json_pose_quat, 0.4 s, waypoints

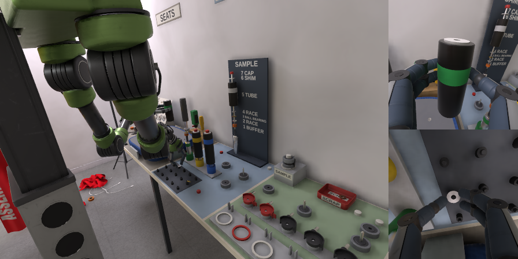R 497 235 33, 0 0 -100, -96 29 0, 18, tips 0 -18 145, 12 17 147, -12 17 147. L 605 402 320, 93 -38 0, -38 -93 0, 41, tips 0 30 145, 12 -28 146, -12 -29 146. Base. Camera -128 -654 624, 62 71 -34, 72 -69 -12
{"right": {"position": [0.497, 0.235, 0.033], "rotation": [0.002, 0.595, -0.803, 0.001], "gripper": 0.018, "thumb": [0.000, -0.018, 0.145], "index": [0.012, 0.017, 0.147], "middle": [-0.012, 0.017, 0.147]}, "left": {"position": [0.605, 0.402, 0.320], "rotation": [0.137, 0.694, -0.136, 0.693], "gripper": 0.041, "thumb": [0.000, 0.030, 0.145], "index": [0.012, -0.028, 0.146], "middle": [-0.012, -0.029, 0.146]}, "base": [0.000, 0.000, 0.000]}

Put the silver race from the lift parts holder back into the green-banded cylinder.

{"right": {"position": [0.496, 0.234, 0.033], "gripper": 0.008, "thumb": [0.000, -0.013, 0.145], "index": [0.012, 0.011, 0.147], "middle": [-0.012, 0.012, 0.147]}, "left": {"gripper": 0.027, "thumb": [0.000, -0.009, 0.129], "index": [0.012, 0.005, 0.132], "middle": [-0.012, 0.004, 0.134]}}
